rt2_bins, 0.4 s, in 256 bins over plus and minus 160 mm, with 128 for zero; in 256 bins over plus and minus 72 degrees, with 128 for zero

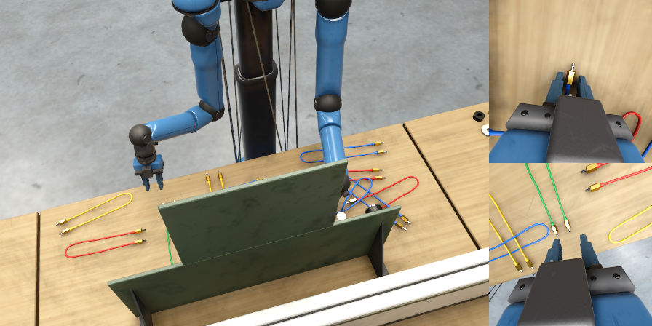R 295 -491 133, 26 -5 -96, -18 -98 0, 37. L 519 30 16, 1 -36 -93, -100 -2 -1, 29. Base. Camera 1215 -311 1473, -56 10 -82, 24 97 -6

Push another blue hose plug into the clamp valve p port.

0 128 128 128 128 128 128 153 128 128 128 128 128 128 246 128 128 128
